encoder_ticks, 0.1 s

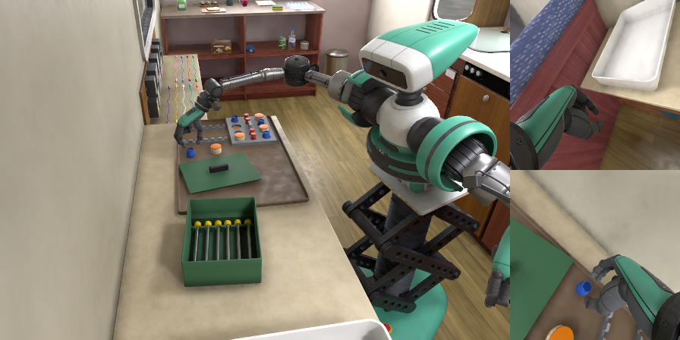R joints 116 68 -108 74 92 -48 8, 648 -463 62, 0 0 -100, 100 -1 0, 39, tips 15 20 124, 24 74 125, 7 74 125, -10 40 66, -21 39 59. L joints -30 57 89 126 67 -105 30, 308 549 204, 0 0 -100, -78 -63 0, 4, tips 15 -33 124, 16 -61 125, 6 -43 74, -10 -40 66, -21 -39 60. Torso joints 154. Base. Camera 870 850 779, -29 -79 -54, -94 34 0
3373,2819,822,2895,3090,1497,2139,39,15,20,124,24,74,125,7,74,125,-10,40,66,-21,39,59,1712,2695,3064,3482,2815,852,2385,4,15,-33,124,16,-61,125,6,-43,74,-10,-40,66,-21,-39,60,154,0,0,2048

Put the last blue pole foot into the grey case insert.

3369,2815,821,2893,3089,1502,2142,38,15,20,124,24,73,125,7,73,125,-10,40,67,-21,39,59,1712,2695,3064,3482,2815,852,2386,4,15,-33,124,16,-61,125,6,-43,74,-10,-40,66,-21,-39,60,154,0,0,2048
